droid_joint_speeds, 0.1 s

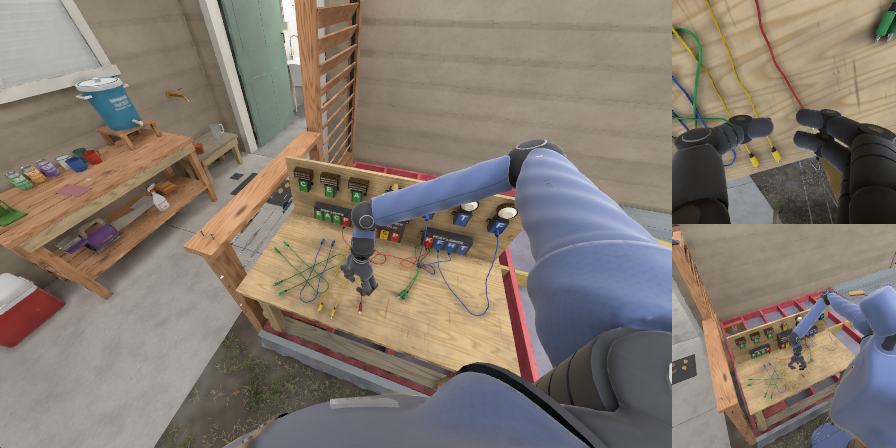R joints 81 43 -114 119 -66 -20 -50, 562 -200 91, 0 2 -100, -83 -55 -1, 25, tips 0 -24 159, 15 23 160, -15 23 160. Torso joints 915. Camera 136 -24 912, 68 -15 -72, -21 -98 0

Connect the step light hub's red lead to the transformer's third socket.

[-0.11, 0.13, -0.18, 0.13, 0.24, -0.23, -1.31, 0.84, 0.000, 0.000, 0.000, 0.000, 0.000, 0.000, 0.000, 0.000, 0.000, 0.003]
